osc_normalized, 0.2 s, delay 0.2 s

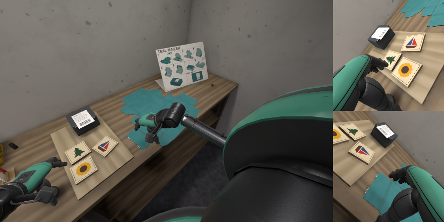R 407 -184 976, 10 4 -99, 93 34 10, 96, tips 15 -12 123, 21 106 124, 4 106 125, -13 107 122, -28 104 102. L 407 151 978, 9 -4 -99, -93 34 -10, 96, tips 15 12 123, 21 -106 124, 4 -106 125, -13 -107 122, -28 -104 102. Base. Head -35 43. Camera 74 -48 1454, 59 -42 -69, -58 -82 1

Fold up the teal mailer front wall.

[0.000, 0.000, 0.000, 0.000, 0.000, 0.000, -1.00, 0.000, 0.000, 0.000, 0.000, 0.000, 0.000, 0.000, 0.000, 0.000, 0.000, 0.000, 0.000, 0.000, 0.000, 0.000, 0.000, 0.000, 0.000, 0.000, 0.000, 0.000, -1.00, 0.000, 0.000, 0.000, 0.000, 0.000, 0.000, 0.000, 0.000, 0.000, 0.000, 0.000, 0.000, 0.000, 0.000, 0.000, -0.007, -0.101, 0.008, 0.000, 0.000]
